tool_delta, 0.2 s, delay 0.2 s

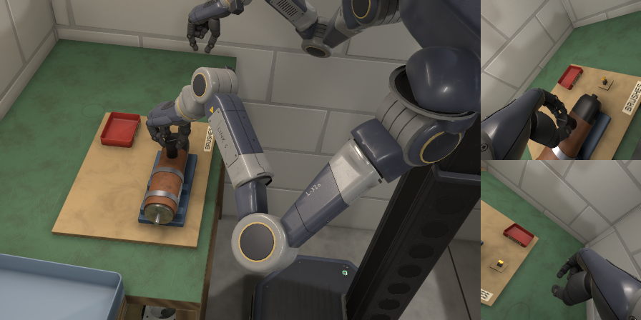R -54 629 1058, -5 100 1, -99 -6 14, 6, tips 15 32 125, 16 62 125, 6 44 75, -10 40 66, -21 39 59. L -102 698 761, 0 100 0, 87 0 -49, 20, tips 17 -29 124, 24 -65 125, 6 -64 125, -10 -42 56, -22 -42 51. Base. Camera 1685, 5 70 71, 100 -8 0

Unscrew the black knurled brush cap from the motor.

R500501500500500500500t500500500i500500500m500500500r500500500l500500500 L501499501500499399485t501475491i497514496m500511495r500499500l500500500 B500500500
